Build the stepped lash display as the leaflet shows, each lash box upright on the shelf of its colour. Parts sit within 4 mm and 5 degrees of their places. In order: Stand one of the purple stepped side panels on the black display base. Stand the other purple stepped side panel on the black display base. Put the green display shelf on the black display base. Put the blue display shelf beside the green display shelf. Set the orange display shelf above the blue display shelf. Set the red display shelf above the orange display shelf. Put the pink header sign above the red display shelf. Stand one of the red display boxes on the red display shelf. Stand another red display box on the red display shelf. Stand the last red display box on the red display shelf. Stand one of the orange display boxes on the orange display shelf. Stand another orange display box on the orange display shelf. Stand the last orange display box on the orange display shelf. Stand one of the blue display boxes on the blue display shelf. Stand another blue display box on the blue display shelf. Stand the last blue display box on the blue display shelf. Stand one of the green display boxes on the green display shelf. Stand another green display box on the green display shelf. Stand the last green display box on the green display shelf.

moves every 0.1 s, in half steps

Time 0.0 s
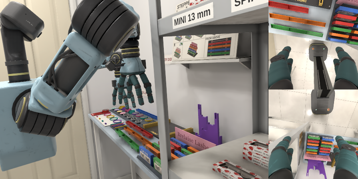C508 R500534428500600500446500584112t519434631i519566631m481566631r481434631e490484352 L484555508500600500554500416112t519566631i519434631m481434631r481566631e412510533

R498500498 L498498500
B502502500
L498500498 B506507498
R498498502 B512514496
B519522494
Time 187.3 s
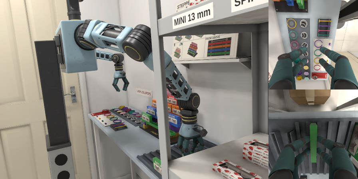C508 R551601456500600500409500459013t519486631i519516631m481515631r481486631e507489429 L474553628501600500409501458032t519524631i519476632m481475632r481524631e403479651

R500426500t500510495i500484493m500483492r500516493
R496412502i500485494
R488412523500500498500
R476426548502500498500t500509497m500484493
R463452581502500496500
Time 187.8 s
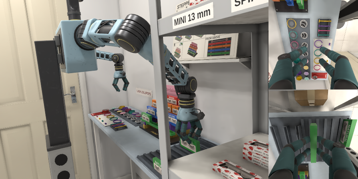C508 R549585460501600500409501459011t519487630i519514630m481514631r481487631e502482422 L473553627501600500409501458032t519524631i519476632m481475632r481524631e403479651

R455474604503500494500
R448490619503500492500
R444496623505500492500
R442498625505500492500e537522539
R442498623507498491500e542524549
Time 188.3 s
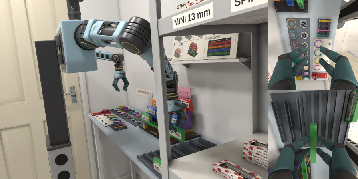C508 R540581484507600503409508460011t519487630i519514630m481514631r481487631e506484426 L474553628501600500409501458032t519524631i519476632m481475632r481524631e403479651

R444496623505498490500
R444496623505498490500
R444496621505500492500
R444498621505500492500
R446498621507500491500e538542589
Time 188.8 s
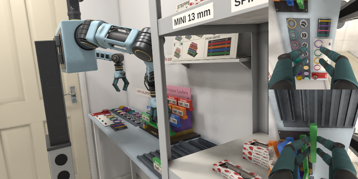C508 R529581511514599506410516459011t519487630i519514630m481514631r481487631e516492440 L474553628501600500409501458032t519524631i519476632m481475632r481524631e403479651

R444498623505498490500e535544599
R446496623505498490500e529542606
R450496623505500492500e520542613
R468498623505500494500e514534613
R488502619505500494500
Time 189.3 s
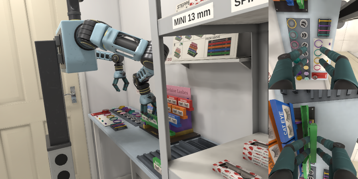C508 R519581538521597509411523460011t519487630i519514630m481514631r481487631e522501463 L474553628501600500409501458032t519524631i519476632m481475632r481524631e403479651

R509510600
R518520575
R518526541
R509526515
R504518500
